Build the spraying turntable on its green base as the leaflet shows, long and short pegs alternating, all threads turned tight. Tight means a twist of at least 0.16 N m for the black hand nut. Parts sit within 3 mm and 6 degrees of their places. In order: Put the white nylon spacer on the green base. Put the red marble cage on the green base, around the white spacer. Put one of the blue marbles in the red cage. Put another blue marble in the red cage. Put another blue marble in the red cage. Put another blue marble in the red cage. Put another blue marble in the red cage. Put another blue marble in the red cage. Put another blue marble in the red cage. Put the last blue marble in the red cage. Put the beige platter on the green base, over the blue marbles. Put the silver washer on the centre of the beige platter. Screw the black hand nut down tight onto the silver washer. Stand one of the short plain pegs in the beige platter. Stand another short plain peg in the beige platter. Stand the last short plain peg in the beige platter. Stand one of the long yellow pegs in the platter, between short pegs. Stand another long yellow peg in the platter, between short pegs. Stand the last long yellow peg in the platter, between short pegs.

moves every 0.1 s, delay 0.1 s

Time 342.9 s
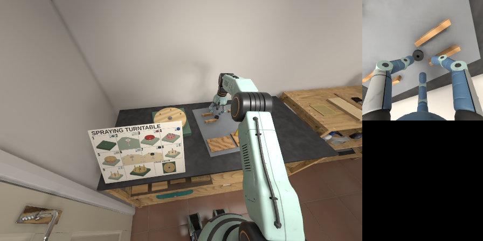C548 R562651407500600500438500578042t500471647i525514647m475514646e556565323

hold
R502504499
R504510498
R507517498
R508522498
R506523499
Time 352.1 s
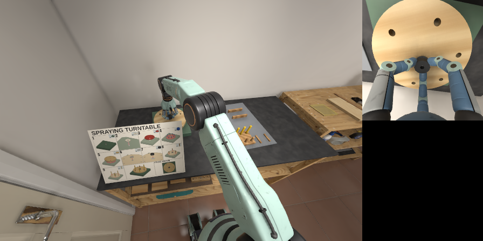C548 R477647389500600500404500529026t500479646i518509646m483511645e515560313

R500500501500558501500
R500500501500559501500
R500500501500560501500m528479479
R500500501500559501500
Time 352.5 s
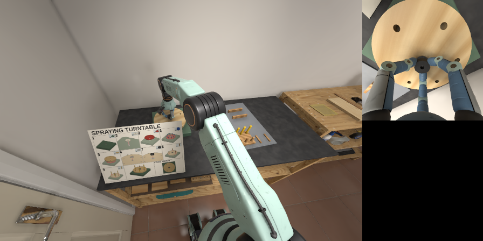C548 R478647389500600500461500592026t500479646i518509646m483511645e515561313

R500500501500559501500
R500500501500558501500
R500500501501559501500
R500500500501559501500
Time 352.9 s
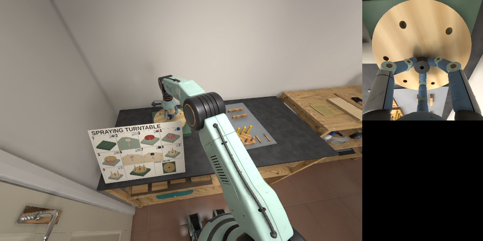C548 R478647389500600500547500588026t500478646i517510646m482510645e515561314

R500500500500560501500i471481478m529479478
R500500500500559501500
R500500500500558500500
R500500500500559500500
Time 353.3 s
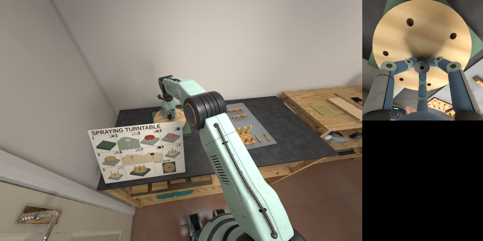C548 R478647389499600500598501519026t500479646i517510646m482510645e515560313

R500500500500559501500
R500500500500559501500
R500500500500555500500
R499500500500535500500
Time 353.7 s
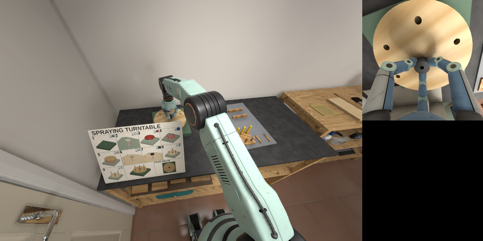C548 R478647389499600500577501436026t500479646i517510646m482510645e515560313

R500500500500512500500
hold
hold
R499499501500499499500t500515493i484489491m516488491
R499498501500494499500t500499500i499500500m501500500
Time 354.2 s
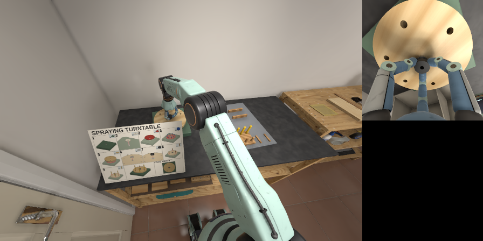C548 R478647389499600500563500422026t500479646i517510646m482510645e515560313

R499498501500473500500t500498500i502501500m498501500
R499498501500452500500t500496500i503501500m497502500
R499499501500443499500t500496500i503500499m497502499
R500500500500442499500
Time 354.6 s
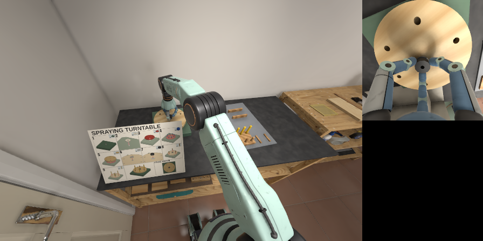C548 R478646389500600500588500452032t500476646i520513647m479512646e515560313

R500501500500441500500i503501500m499501500
R500500500500441500500t500499500
R500500500500441499500t500499500i503501501m499501501
R500500500500441499500
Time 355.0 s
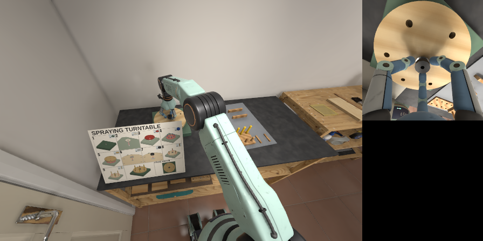C548 R478646389500600500593500536037t500473646i522513646m477513646e515561313

R500500500500441500500i502501500
R500500500500442500500t500499500i501501500m499500500
R501500500500442499500
R500500500500442499500
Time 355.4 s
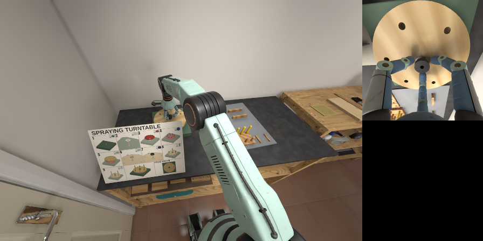C548 R477646389500600500530500596040t500472646i524514646m476514646e515560313

R500500500499441499500
R500500500499442499500
R500500500500441499500
R500500500500441500500
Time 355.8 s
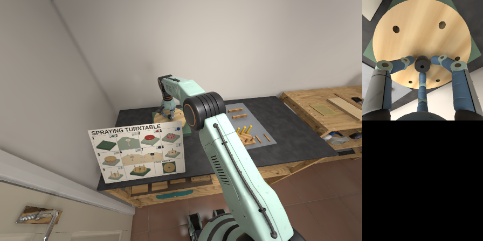C548 R478646389500600500445500584041t500471646i524514646m476514646e515561313

R500500500500442500500
R500500500500442499500
R500500500500441499500
R500500500500442499500
